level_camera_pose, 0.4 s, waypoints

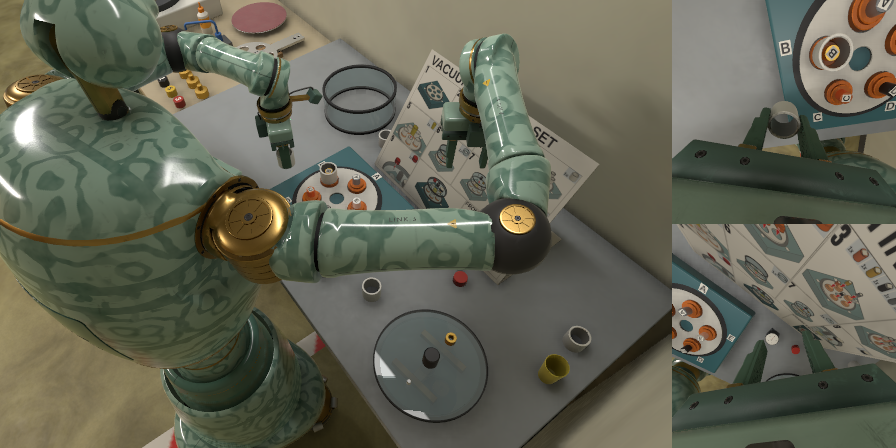R 209 632 592, 1 100 0, 100 -1 -7, 50. L -156 721 713, -1 100 0, 20 1 -98, 38. Base. Camera 842, -5 81 58, 100 6 0
R552658398501600500600499493050 L461680428499600500520501402038 B500500500

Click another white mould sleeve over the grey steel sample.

L498674417501600500520500402027
